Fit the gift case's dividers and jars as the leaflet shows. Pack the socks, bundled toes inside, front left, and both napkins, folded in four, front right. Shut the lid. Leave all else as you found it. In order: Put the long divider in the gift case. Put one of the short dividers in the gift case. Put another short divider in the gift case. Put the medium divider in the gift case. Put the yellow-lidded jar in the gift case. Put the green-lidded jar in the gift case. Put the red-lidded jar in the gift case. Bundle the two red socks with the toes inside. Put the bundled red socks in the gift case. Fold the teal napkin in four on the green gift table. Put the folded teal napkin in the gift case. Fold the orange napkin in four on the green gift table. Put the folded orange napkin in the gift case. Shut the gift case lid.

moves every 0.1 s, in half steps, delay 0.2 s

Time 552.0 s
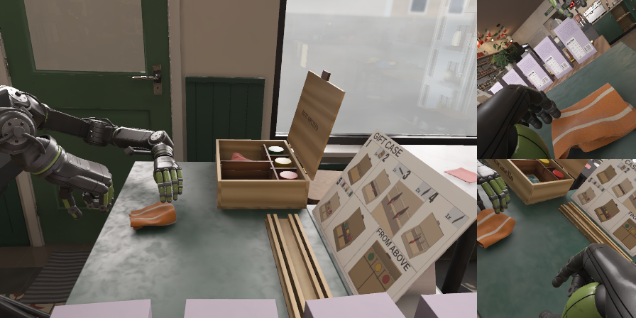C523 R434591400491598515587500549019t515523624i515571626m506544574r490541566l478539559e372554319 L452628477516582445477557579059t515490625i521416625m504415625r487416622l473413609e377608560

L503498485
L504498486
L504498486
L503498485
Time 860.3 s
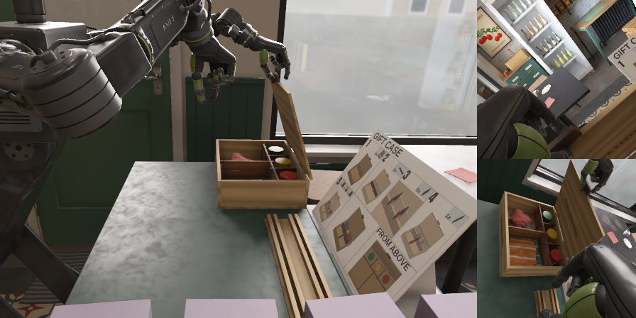C523 R486544447500600500550500586018t515524624i515569625m506543574r490540566l479539559e451525360 L534547528533594496406533512013t515473624i515434625m506457574r490460566l478461559e437521582

L464514496501506496500
L464516496499506494500e476508518
L464516496e477504516
L466516497499504497500
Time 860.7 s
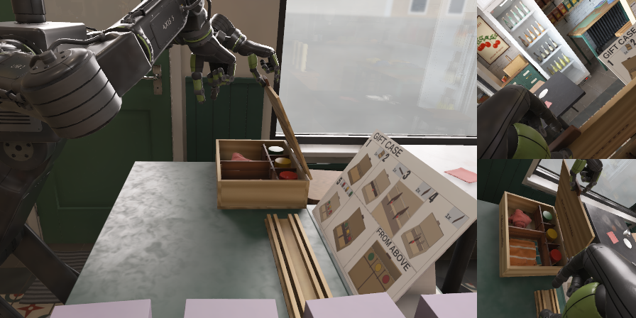C523 R486544447500600500550500586018t515524624i515569625m506543574r490540566l479539559e451525360 L526550528536593494408536516013t515473624i515434625m506457574r490460566l478461559e431524587

L466518497499504494500
L466520497
L466520497499500497500
L468520498499502494500t500499500
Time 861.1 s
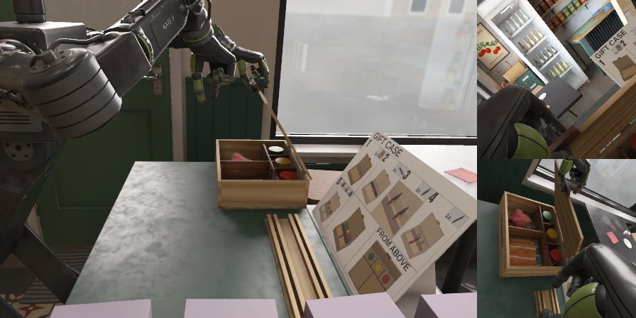C523 R486544447500600500550500586018t515524624i515569625m506543574r490540566l479539559e451525360 L519555527539592492410539518013t515473624i515434625m506457574r490460566l478461559e426526591

L468522498499502494500
L469524496499502494500
L469524496499502494500
L471524498499502494500t500498499
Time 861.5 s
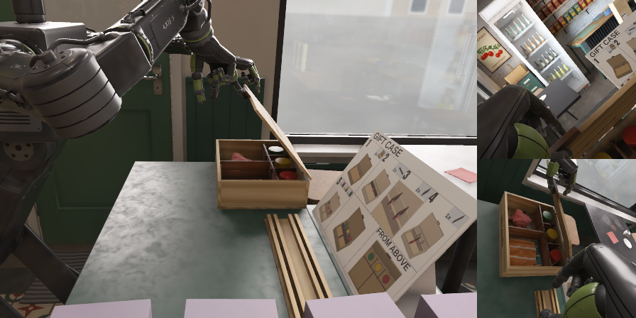C523 R486544447500600500550500586018t515524624i515569625m506543574r490540566l479539559e451525360 L512560527542590491412543518013t515473625i515434625m506457574r490460566l478461559e420529594

L471526498499502494500
L472526496499502494500
L473526497500500493500
L475528498500500493500
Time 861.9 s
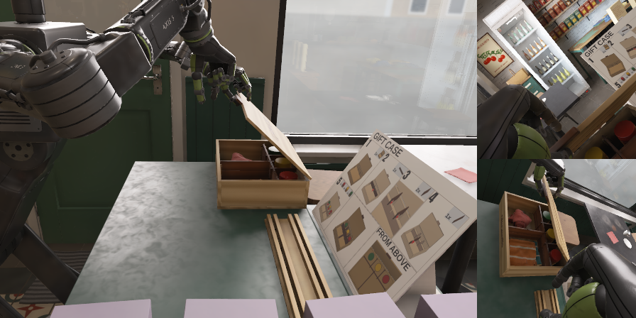C523 R486544447500600500550500586018t515524624i515569625m506543574r490540566l479539559e451525360 L506566526546588490414547519012t515473624i515434625m506457574r490460566l478461559e415533596

L474530500497500493500
L475530498497500493500
L475530498498500492500t500499501
L475530498498500492500
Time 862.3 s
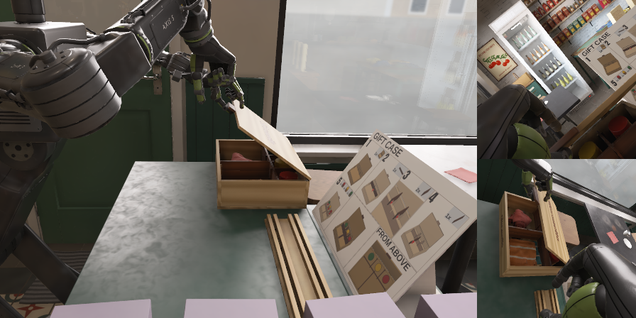C523 R486544447500600500550500586018t515524624i515569625m506543574r490540566l479539559e451525360 L501572526550586488416552518012t515472624i515434625m506457574r490460566l478461559e410537598

L478530497498500492500
L479532499499500490500
L479532499498500489500
L479532499498500489500
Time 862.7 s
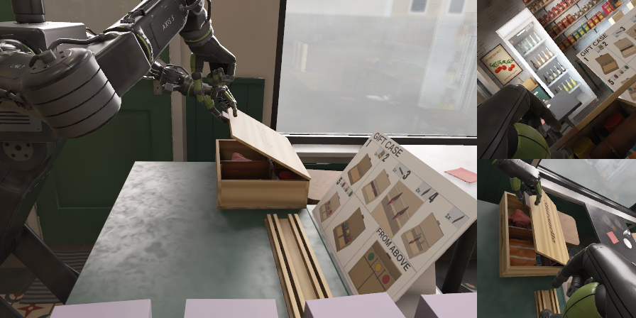C523 R486544447500600500550500586018t515524624i515569625m506543574r490540566l479539559e451525360 L496579525556582487420557518013t515473625i515434625m506457574r490460566l478461559e406541598

L481532500498500489500t500499499e491514499
L481534500499500487500
L482534498499500487500
L482534498498500489500
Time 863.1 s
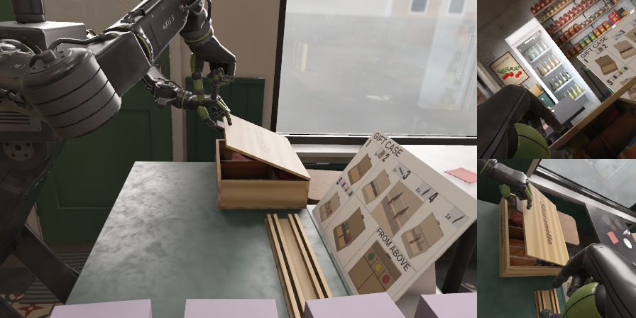C523 R486544447500600500550500586018t515524624i515569625m506543574r490540566l479539559e451525360 L492587525563576486425564516012t515472625i515434625m506457574r490460566l478461559e403545599

L485532497499502490500
L487530498499502490500
L488526500498500492500
L491522499499500494500
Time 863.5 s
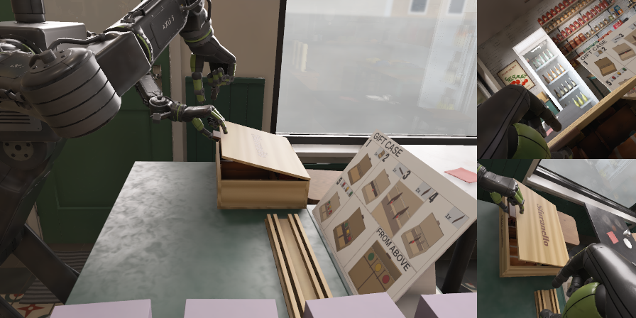C523 R486544447500600500550500586018t515524624i515569625m506543574r490540566l479539559e451525360 L489594525569571485431571516012t515473624i515434625m506457574r490460566l478461559e401550598

L494516498499500494500
L496508499t500499500
hold
L498498499
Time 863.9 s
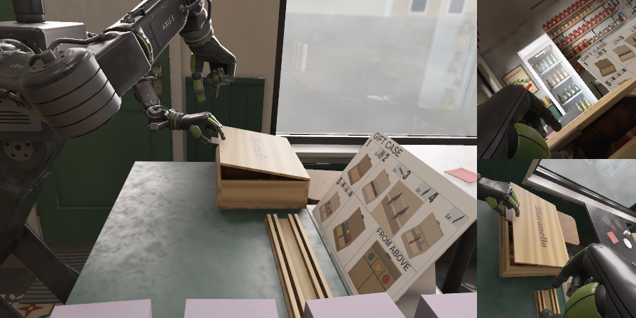C523 R486544447500600500550500586018t515524624i515569625m506543574r490540566l479539559e451525360 L488599525572567484435574515013t515473624i515434625m506457574r490460566l478461559e401554597

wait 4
L501496498
hold
hold
Lt500498500
hold
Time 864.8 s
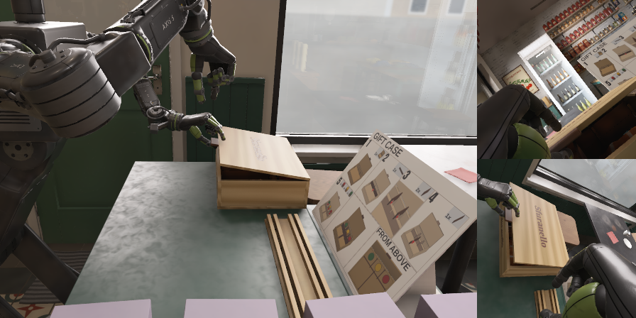C523 R486544447500600500550500586018t515524624i515569625m506543574r490540566l479539559e451525360 L488599525572567484434574515013t515473624i515434625m506457574r490460566l478461559e401554597

Lt500497500
L498498499
L498500499
L497504498499500497500t500497499
L497508498t500497499
L496508499499500497500
L496508499499500497500
L497510498499500497500
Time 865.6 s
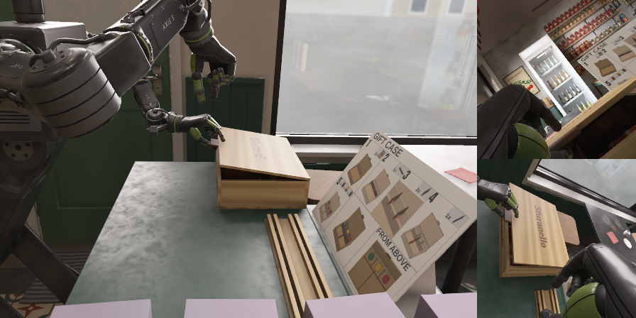C523 R486544447500600500550500586018t515524624i515569625m506543574r490540566l479539559e451525360 L488601525573566484436575514012t515472624i515434625m506457574r490460566l478461559e401555596

L497508498499500497500
L496508499499500497500t500499500
L496508499499500497500
L496508499499500497500
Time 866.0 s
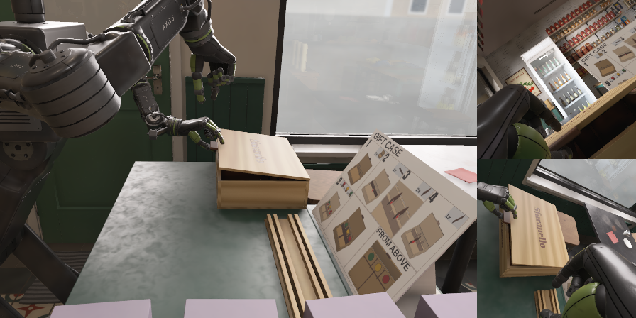C523 R486544447500600500550500586018t515524624i515569625m506543574r490540566l479539559e451525360 L487603525575564483437577514011t515472624i515434625m506457574r490460566l478461559e401557596

L496508499499500497500t500499500
L497510498501500496500
L497510498501500496500t499500500
L496508499499500497500
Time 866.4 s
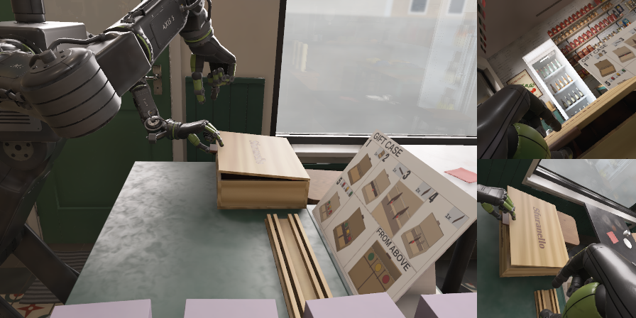C523 R486544447500600500550500586018t515524624i515569625m506543574r490540566l479539559e451525360 L487605525576562483439578513012t515472624i515434625m506457574r490460566l478461559e401558595

L496508499498500496500
L496508499499500494500t500499500
L497508501e509504497
L498508499499500497500
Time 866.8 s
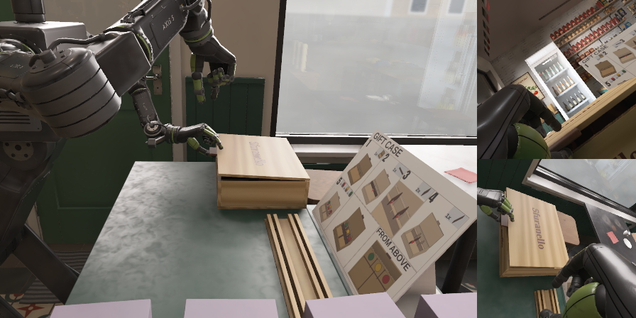C523 R486544447500600500550500586018t515524624i515569625m506543574r490540566l479539559e451525360 L486608525578560482442580513013t514473624i515434625m506457574r490460566l478461559e401561594

L498508499499500497500
L496510499
L498510499
L498508499
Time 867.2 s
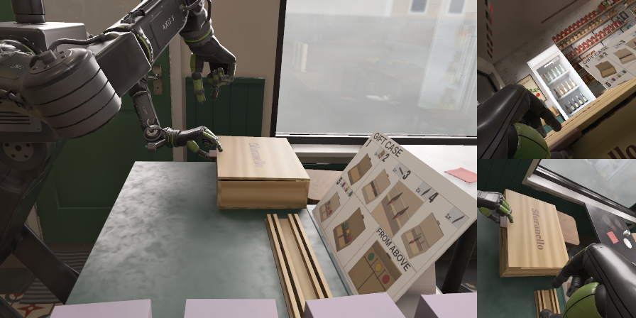C523 R486544447500600500550500586018t515524624i515569625m506543574r490540566l479539559e451525360 L486610525580558482443582513013t515473625i515434625m506457574r490460566l478461559e402562594

L498508499
L498508499
L498508499
L498508499t500501500
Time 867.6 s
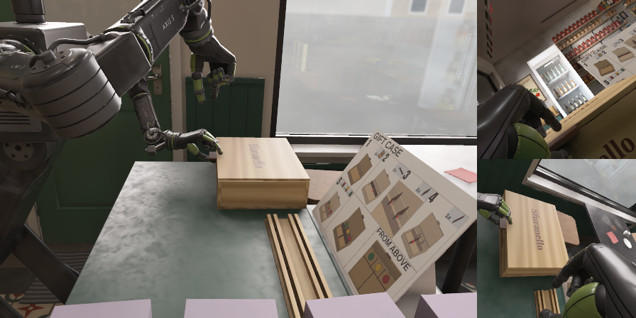C523 R486544447500600500550500586018t515524624i515569625m506543574r490540566l479539559e451525360 L486613525580558482443581513012t515472624i515434625m506457574r490460566l478461559e403563593

L498508499
L500506500500500500500i500501500
L500506500
hold
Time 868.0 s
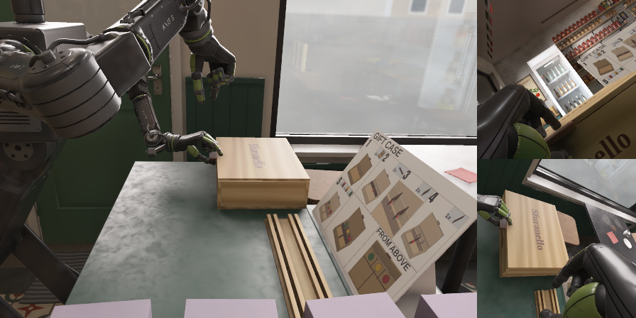C523 R486544447500600500550500586018t515524624i515569625m506543574r490540566l479539559e451525360 L486614525580558482444582513014t515473624i515432626m506456574r490460566l478461559e403564592

Li501503499
Li501504499
L500504500
Li501505500
L498500499
L498496499i500506499
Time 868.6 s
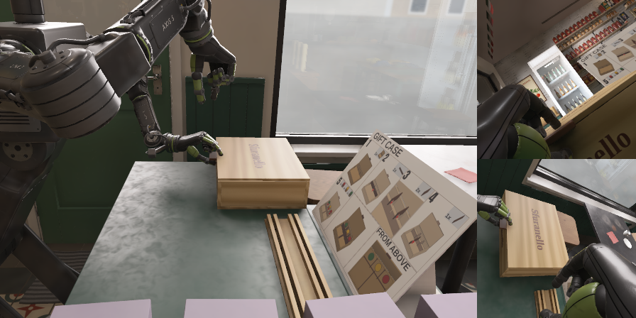C523 R486544447500600500550500586018t515524624i515569625m506543574r490540566l479539559e451525360 L486614525580557482444582512014t515473624i515431625m506456574r490460566l478461559e403565592

L497494501i500506499
L493492500
L487492501i501505499
L481494500
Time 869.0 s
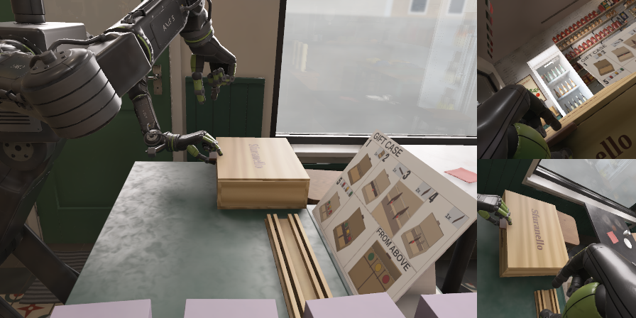C523 R486544447500600500550500586018t515524624i515569625m506543574r490540566l479539559e451525360 L486613525580558482444582512013t515473624i515434625m506457574r490460566l478461559e403564592

L477496499i500502499
L473498501i500501500
L470498502i499499500
L471498500i500499500
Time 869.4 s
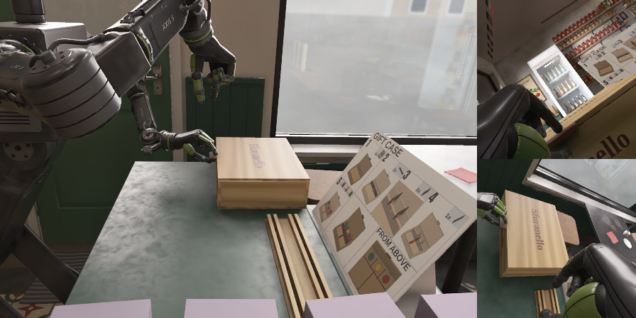C523 R486544447500600500550500586018t515524624i515569625m506543574r490540566l479539559e451525360 L482613525580558482443582513011t515473624i516437625m506457574r490460566l478461559e401563593

L477498499i500498500
L482498498i500498501
Li499498501
hold
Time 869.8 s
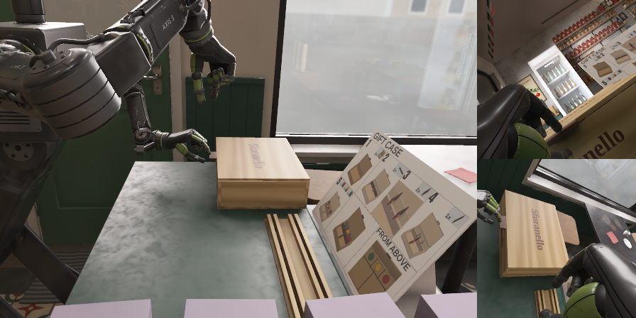C523 R486544447500600500550500586018t515524624i515569625m506543574r490540566l479539559e451525360 L477613525580558482443582512012t515473624i516436625m506456574r490460566l478461559e398562594

hold
R496498499t500494500i500507500 L494496501t500505500i500495500
R494498498t500482500i500518500 L491496503t500517500i500483500
R492498495500502500500t500471500i500528500 L487494506501502503500t501527500i500472500
R490498493500504500500t500472499i500527498 L484490506502504504500t500531499i500468498
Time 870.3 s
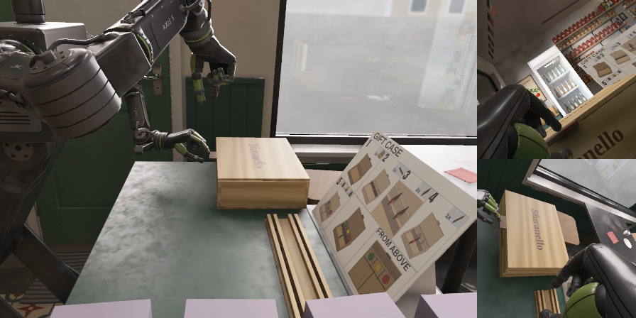C523 R486544447500600500550500586020t515523624i515571625m506544574r490540566l479539559e451525360 L476612526580558482444582512014t515474624i515433626m506456574r490460566l478461559e397562595

R490500493501504498500t500481498i500517497 L482488510502504504500t500522498i500478497
R488500492501504498500i500507498 L481488511501504506500t500512498i501490498
R489500491500504500500 L480486513501504506500
R489500491500504500500 L482486512501502506500
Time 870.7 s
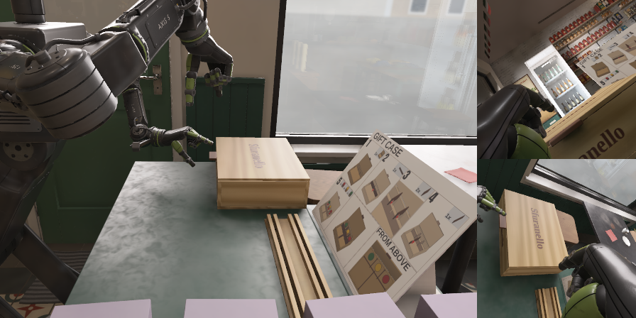C523 R485544446500600500552500585068t515490624i515603624m506544574r490540566l479539559e450525359 L473611527578560481442580515066t515508624i515397624m506456574r490460566l478461559e395558597

R489500491500504500500 L483486511501502506500
R488500490500504500500 L484486513501504506500
R488500490500504500500 L484484513503504507500
R488500490500504500500 L484484513503504507500
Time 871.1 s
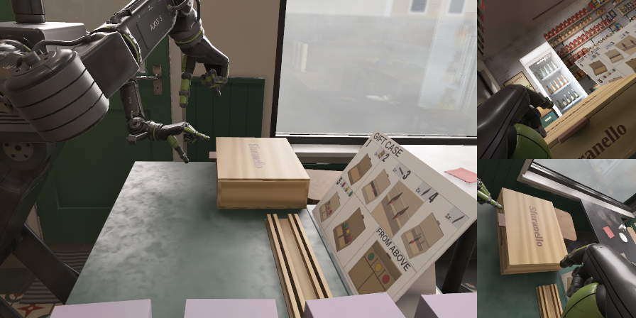C523 R483544445500600500555500584072t515488623i515605623m506544574r490540566l479539559e448526357 L469609530575564480439577516072t515512623i516395624m506456574r490460566l478461559e391552599

R488502490 L486484515503504507500
R489502488500502500500 L486482515502504508500
R489500488500504500500 L488482514502504508500
R487500487500504500500 L488482514503506507500
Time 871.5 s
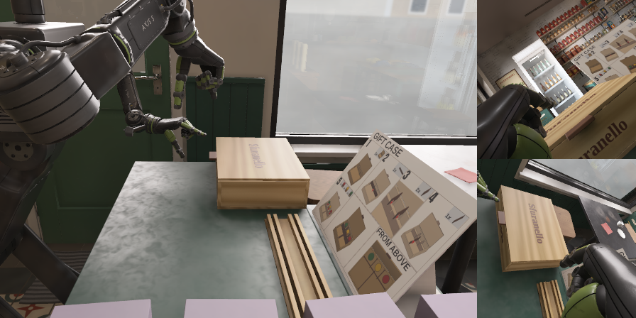C523 R480545442500600500557500582072t515488623i515605623m506544574r490540566l479539559e446526355 L466606534570568479435573520072t515512623i516395624m506456574r490460566l478461559e387544601

R487502487500504500500 L487482516503506507500
R487502487 L489482517502504508500
R489502488500502500500 L490482515502504508500
R490502489 L491484513503504507500
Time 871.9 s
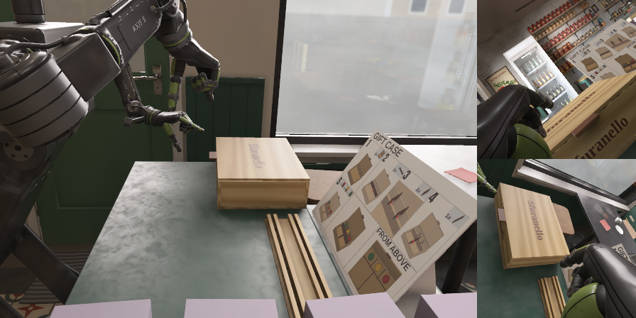C523 R478545440500600500559500580072t515488623i515605623m506544574r490540566l479539559e443526352 L463603537565572478432569524072t515512623i516395624m506456574r490460566l478461559e382536602

R492502490500502500500 L493488510503502507500
R494500494 L497490505
hold
hold
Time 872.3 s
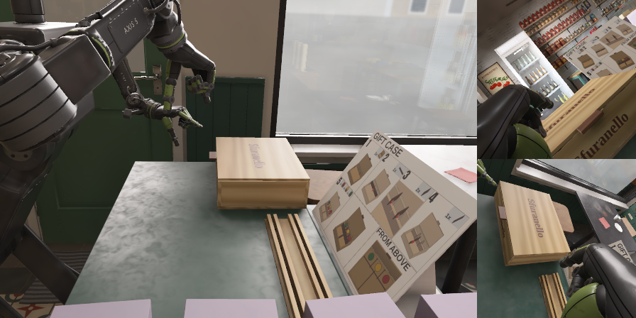C523 R476546438500600500561500580072t515488623i515605623m506544574r490540566l479539559e441527350 L461600540560577477428564527072t515512623i516395624m506456574r490460566l478461559e378530602

hold
hold
R497498498
hold
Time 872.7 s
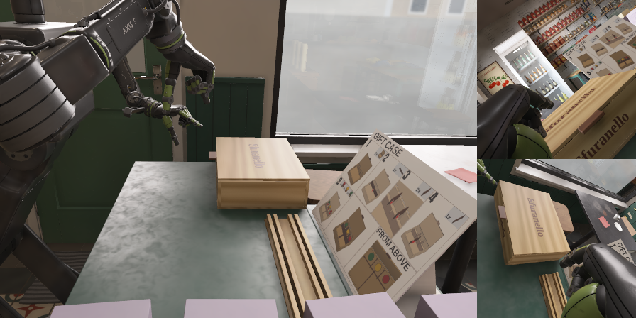C523 R476546438500600500561500579072t515488623i515605623m506544574r490540566l479539559e440527350 L461599540560577478428564527072t515512623i516395624m506456574r490460566l478461559e377529602

hold
hold
hold
hold
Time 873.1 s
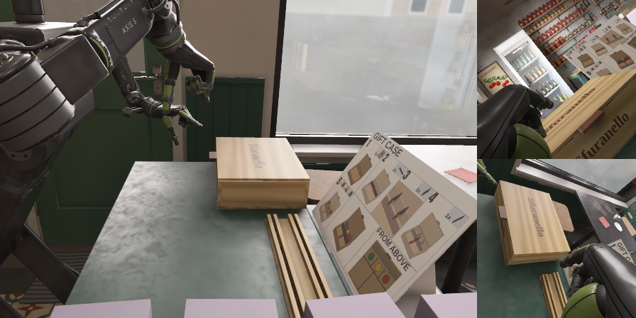C523 R476546437500600500561500579072t515488623i515605623m506544574r490540566l479539559e440527350 L461599540560577478428564527072t515512623i516395624m506456574r490460566l478461559e377529602

hold
hold
hold
hold
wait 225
done
